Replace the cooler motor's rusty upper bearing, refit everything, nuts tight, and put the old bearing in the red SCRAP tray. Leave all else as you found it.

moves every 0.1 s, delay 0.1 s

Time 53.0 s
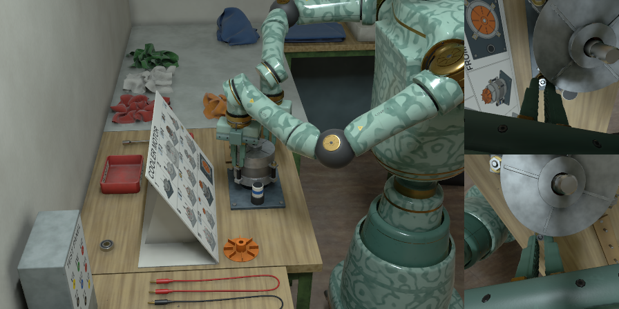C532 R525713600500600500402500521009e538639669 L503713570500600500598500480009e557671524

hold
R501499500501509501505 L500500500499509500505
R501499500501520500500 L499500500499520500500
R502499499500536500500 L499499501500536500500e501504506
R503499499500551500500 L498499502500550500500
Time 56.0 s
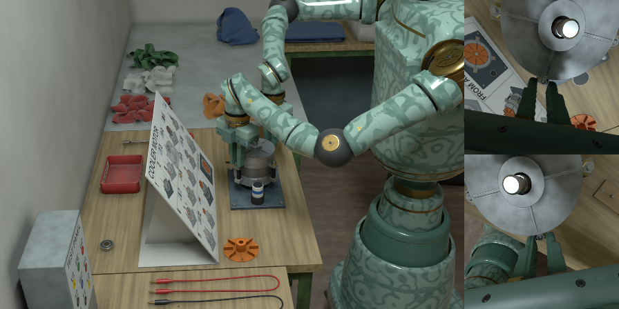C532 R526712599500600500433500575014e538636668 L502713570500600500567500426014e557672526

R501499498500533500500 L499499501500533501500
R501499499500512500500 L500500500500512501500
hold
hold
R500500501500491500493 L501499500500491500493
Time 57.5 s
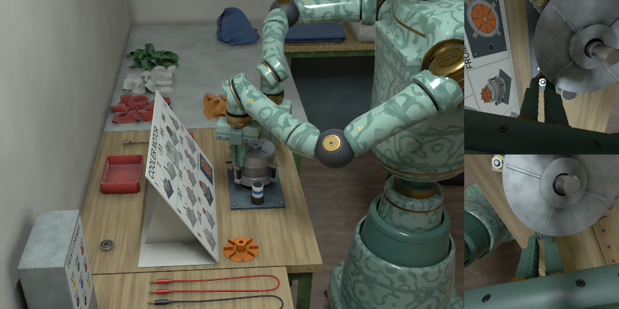C532 R525712600500600500402500520009e538639669 L503713570500600500598500480009e557672525

R500500500500502500505 L500500500500501500505
R500500500500509500500 L500499500500509500500
R501499500500519500500 L499499501500519500500
R503499499500535500500 L499500501499535500500
R504499498501550500500 L498499501499550500500
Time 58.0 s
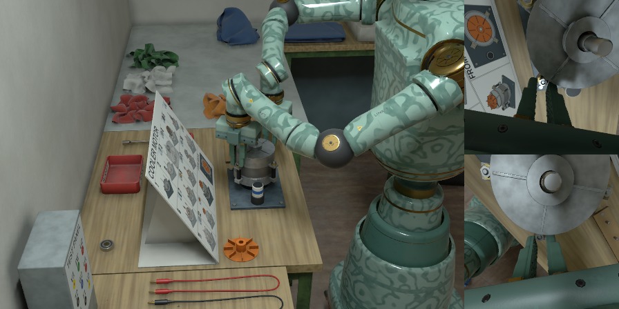C532 R525712600500600500409500541014e538638669 L502713570500600500592500460014e557672525

R503500498501557499500 L498499502499557500500e501504507
R502500498500555499500 L499499503500555501500
R502499499500534500500 L500500502500534501500
hold
hold
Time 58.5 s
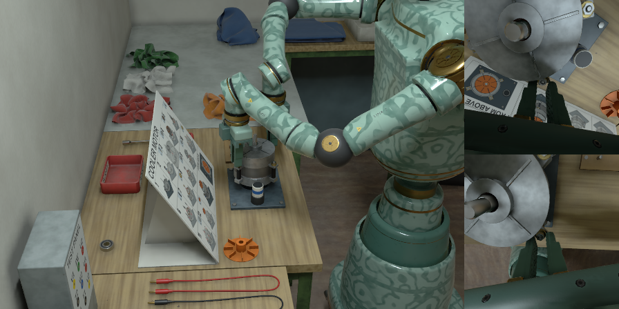C532 R526712599500600500469500595014e538632666 L502713571500600500532500405014e558673528

R500500500500500500500 L500500500500500500500
hold
hold
R500499500500491500493 L501499500500491500493
R500499501499480500500 L501499499500480500500
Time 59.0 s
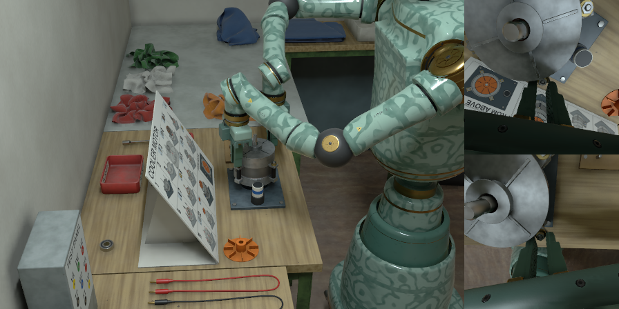C532 R526712599500600500467500594013e538632666 L502713571500600500534500406014e558673528

R499500501499464500500 L502499498500464500500
R498499502500450500500 L503499498501450500500
R498499502500443501497 L503499498501443500497
R497499501499446501500 L503499499501446499500e500498497
R498499501499467500500 L503499499501467499500
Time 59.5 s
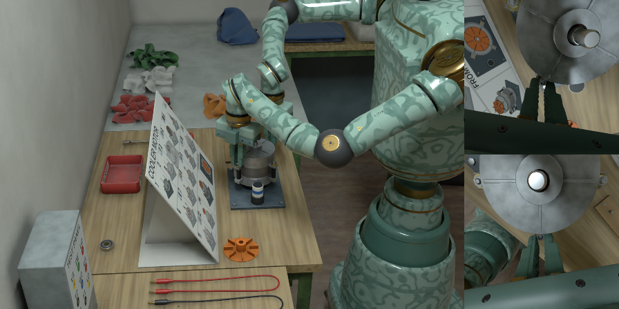C532 R525712600500600500408500539009e538637669 L503713570500600500592500462009e557672525

R499499500500489501500 L501499500500488500500
R500499500500498501500 L501499500
hold
hold
R500499500500509500505 L500499500500509500505
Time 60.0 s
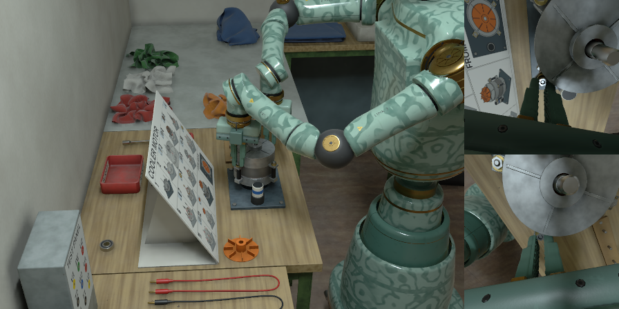C532 R525712600500600500402500520009e538639669 L503713570500600500598500481009e557672525

R501499500500520500500 L500499500500520500500
R503500499501536500500 L499499501500536500500
R504500498501551500500 L498499502499551500500
R503500498500557499500 L498499502499557501500e501503508
R503499498500554499500 L498499503499554501500
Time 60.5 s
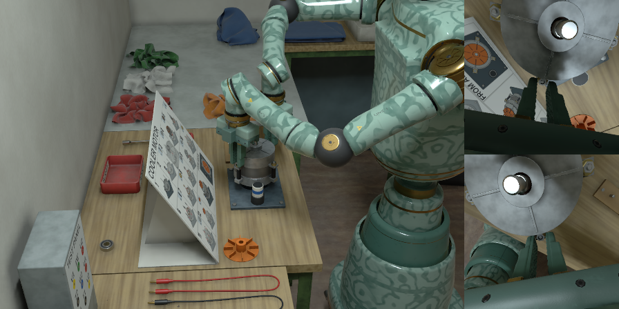C532 R526712599500600500433500575014e538636668 L502713570500600500567500426014e557672526

R502499498500533500500 L500500502500533500500
R501500499500512500500 L500500500500512500500
hold
hold
R500499501500491500493 L501499500500491500493
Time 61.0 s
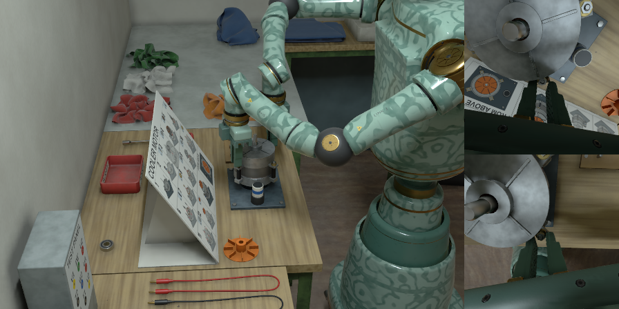C532 R526712599500600500469500595014e538632666 L502713571500600500532500405014e558672528

R500499501500480500500 L502499499500480500500
R499499502500463501500 L502499498500464500500
R498499502499449501500 L503499498501449500500
R497499502499443501500 L503500498501443500497
R497499502500446501497 L504500499501446500500e500500496
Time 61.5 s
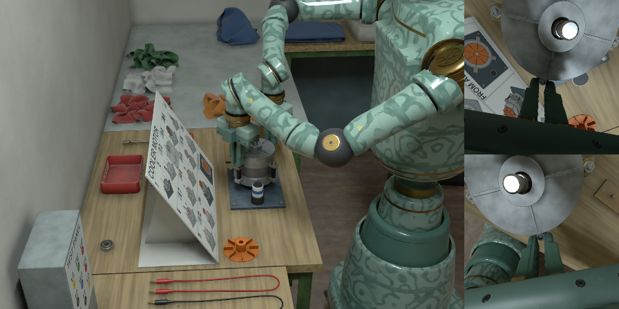C532 R526712600500600500418500558009e538636668 L502713570500600500582500443009e557672526

R498499501500466501500 L503500500500466500500e500501499
L501500500500488499500
R500499500500499500500 L501500500
hold
hold
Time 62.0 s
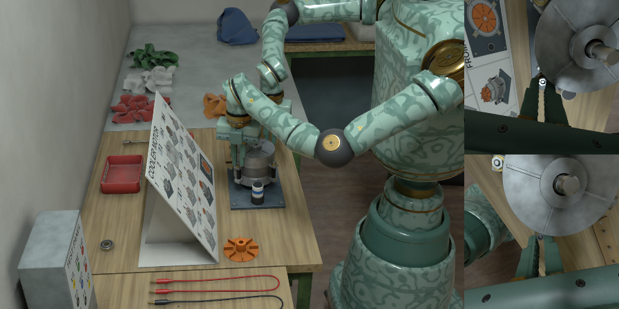C532 R525712600500600500402500520009e538639669 L503713570500600500598500481009e557671525

R500499500500509500505 L500500500500509500505
R501499500500520500500 L500500501500520500500
R502499499501536500500 L499499501500536500500
R504500498501551500500 L498499501499551500500
R504500498500558500500 L498499502499557501500e501504507
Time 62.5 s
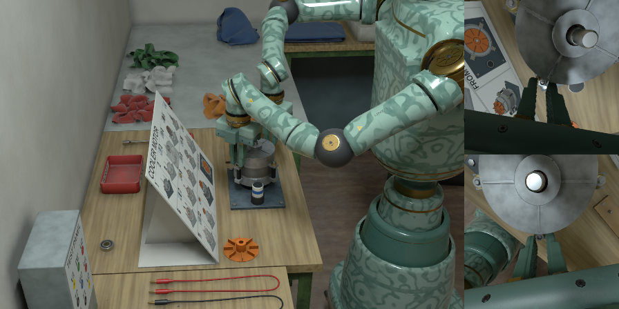C532 R525712600500600500418500558014e538637668 L502713570500600500582500442014e557672526

R503499498500554499500 L498499503500554501500
R501499498500533499500 L499499502500533500500
R500500499500511500500 L500499500499511500500
hold
R501499501500500500500
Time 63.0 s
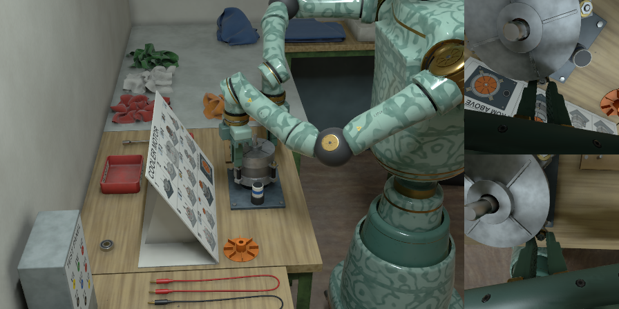C532 R526712599500600500469500595014e538632666 L502713571500600499532499405014e557672528

hold
R500500500500498500493 L501500500501499500493
R500500500500491500500 L501500500501492500500
R500499501500482500500 L501500499500481500500
R499499502500465500500 L502500498500464500500
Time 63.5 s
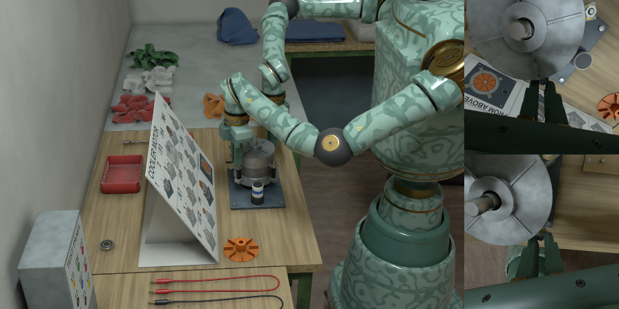C532 R526712599500600500459500591009e538633666 L502713571500600500541500409009e557672528

R499499502499449501500 L502500498501450500497
R498499502499443501497 L503500498501444500500e501500496
R498499502500446500500 L503500499501445500500
R498499501500467500500 L502500499500466500500
R499499500500488500500 L501500500
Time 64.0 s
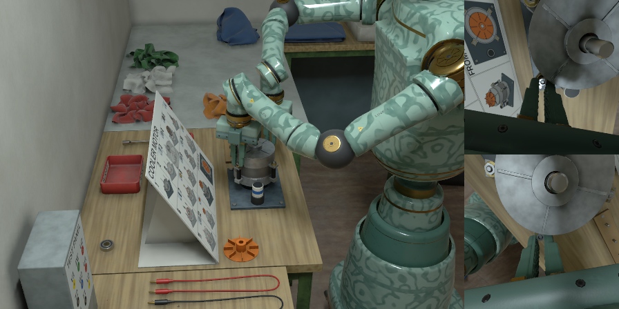C532 R525712600500600500403500524009e538639669 L503713570499600500597501476009e558672525

R500499500
hold
R500499500500502501505 L501500500500501500505
R501499500500509501500 L500500500500508500500
R502499500500519500500 L499500500500519500500
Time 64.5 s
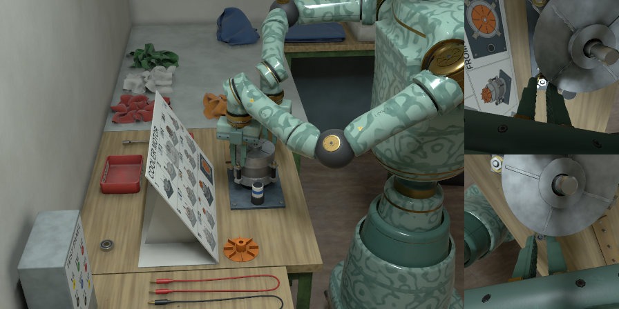C532 R525712600500600500403500523014e538639669 L503713570500600500598500478014e558672525

R502500499500536499500 L499499501500536500500
R503500498500551499500 L498499502499550500500
R504500498501557500500 L498499502499557500500e501504508
R503499498501553500500 L499499503499554501500
R502499498500533500500 L500500502500533501500
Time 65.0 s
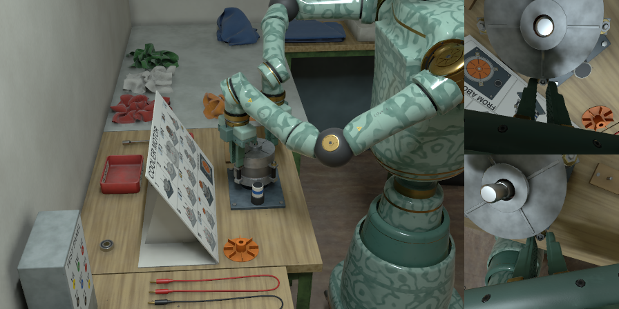C532 R526712599500600500451499587014e538634667 L502713571500600500549500413014e557672527

L500499501500511500500
R500499500500502500500
hold
hold
R500500501500491500493 L501500499500492500493
